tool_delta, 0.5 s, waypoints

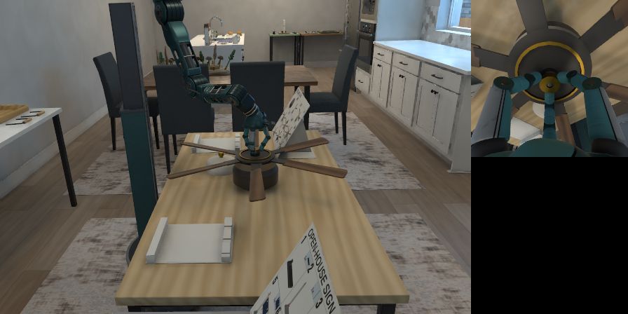R 62 566 1503, 0 100 0, -97 0 -25, 31, tips 0 -24 152, 21 12 152, -21 12 152. Base. Camera 723, -1 37 93, 100 3 0

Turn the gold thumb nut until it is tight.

R500500500500500542481t500519491i477486486m523487486 B500500500
